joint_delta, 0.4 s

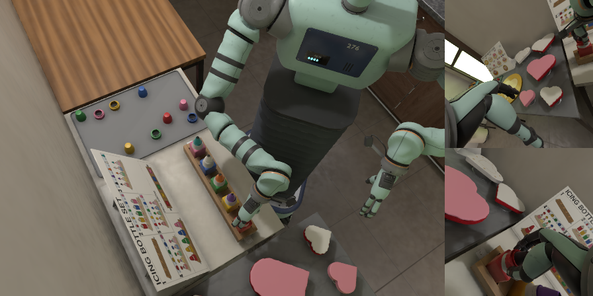R joints 46 21 -53 89 50 -118 127, 506 -84 107, -1 1 -100, 87 -50 -1, 29, tips 9 19 104, 18 59 105, 4 62 105. L joints 71 79 -80 143 68 -87 117, 375 212 244, 0 0 -100, -100 0 0, 81, tips 13 10 103, 18 -89 104, 3 -90 105. Torso joints 343. Base. Camera 799 -135 1137, -44 -8 -90, -31 95 7

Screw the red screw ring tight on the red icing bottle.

R490453532461500414591485t509529490i499482494m499487496 L501499500501501498502500 B500500500
